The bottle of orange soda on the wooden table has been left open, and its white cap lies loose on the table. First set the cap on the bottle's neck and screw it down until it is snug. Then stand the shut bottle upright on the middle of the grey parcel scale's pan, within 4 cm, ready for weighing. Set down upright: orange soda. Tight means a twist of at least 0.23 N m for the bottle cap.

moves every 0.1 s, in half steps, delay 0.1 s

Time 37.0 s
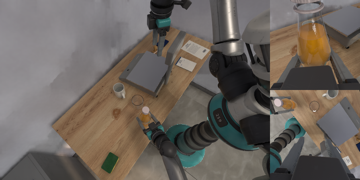C560 R514600350501600501478500598054e567555388 L498673309460548578589500546060e543634199

R477548465500492500500 L508456561500508500500
R477548465500492500500 L508470571500508500500
R477546465498490501500 L508482573501506502500
R481544467498490501500 L510490572501506502500
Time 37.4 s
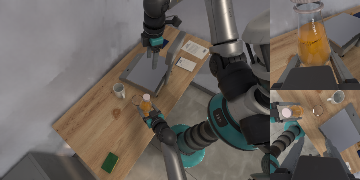C560 R509609343501600501472500596054e560554385 L499664320463548580591500542060e535632207

R483540470498490501500e465512492 L509492565500506500500
R484536474500492503500e468514495 L507494553500506500500
R488528482498494501500 L506496542500504500500
R493516488500496500500 L504496527
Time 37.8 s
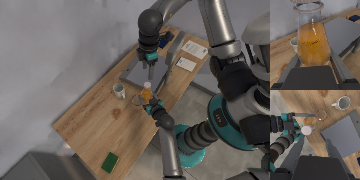C560 R505620336500600500465500594054e553555382 L501662336467547582593500537060e529634220

R496510493500496500500 L504496515500502500500
L502498506
hold
L500498500
